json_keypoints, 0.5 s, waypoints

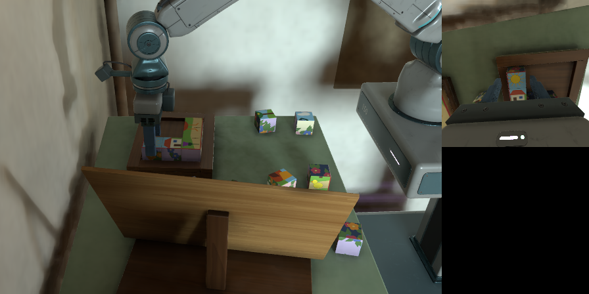R 683 113 68, 1 1 -100, -8 -100 -1, 62. Camera 615 897 612, -7 -81 -58, -100 7 3
{"arm": {"points": [681.7, 112.1, 188.4, 686.4, 153.6, 68.7, 679.5, 72.1, 68.1]}}

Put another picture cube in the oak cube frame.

{"arm": {"points": [529.8, 53.7, 203.4, 525.5, 94.7, 83.5, 518.5, 13.3, 83.8]}}
